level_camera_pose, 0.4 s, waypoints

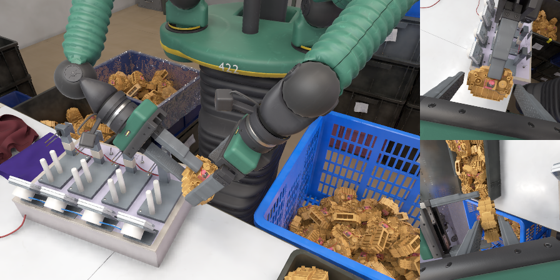R -43 433 443, 76 58 -29, -55 81 20, 34. L -10 433 427, -54 82 21, 35 0 94, 105. Camera 685, 0 63 78, 100 1 0
R489608361576558471445581520034 L497608357446582521535500594105

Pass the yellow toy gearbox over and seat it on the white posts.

R488608361574561472439578511025 L504598354446581520535500594065
